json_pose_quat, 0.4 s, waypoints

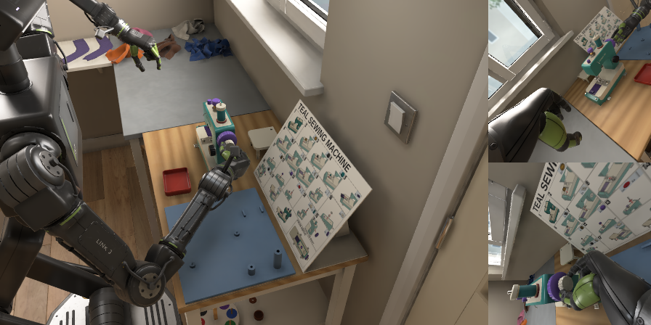R 500 72 169, -1 100 -1, 87 0 -50, 15, tips 16 26 124, 15 66 125, 6 45 62, -11 43 56, -22 42 51. L 330 494 256, 16 -7 -99, -89 42 -17, 29, tips 15 -16 124, 15 -77 125, 6 -43 74, -10 -40 66, -21 -39 60. Base. Camera 259 -878 930, 22 73 -64, 95 -30 -1
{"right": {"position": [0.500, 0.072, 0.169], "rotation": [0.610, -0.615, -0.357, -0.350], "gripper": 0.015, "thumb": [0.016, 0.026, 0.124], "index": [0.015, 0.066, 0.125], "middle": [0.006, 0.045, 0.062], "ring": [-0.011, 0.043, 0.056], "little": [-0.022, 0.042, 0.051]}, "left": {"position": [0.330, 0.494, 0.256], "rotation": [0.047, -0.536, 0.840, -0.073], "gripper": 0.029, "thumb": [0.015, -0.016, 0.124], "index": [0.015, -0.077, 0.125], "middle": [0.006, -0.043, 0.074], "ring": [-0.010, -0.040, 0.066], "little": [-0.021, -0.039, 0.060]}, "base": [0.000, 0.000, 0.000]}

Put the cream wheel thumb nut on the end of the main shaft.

{"right": {"position": [0.500, 0.077, 0.169], "gripper": 0.000, "thumb": [0.016, 0.041, 0.120], "index": [0.017, 0.052, 0.121], "middle": [0.006, 0.045, 0.063], "ring": [-0.011, 0.044, 0.055], "little": [-0.021, 0.041, 0.051]}, "left": {"thumb": [0.016, -0.016, 0.124]}}
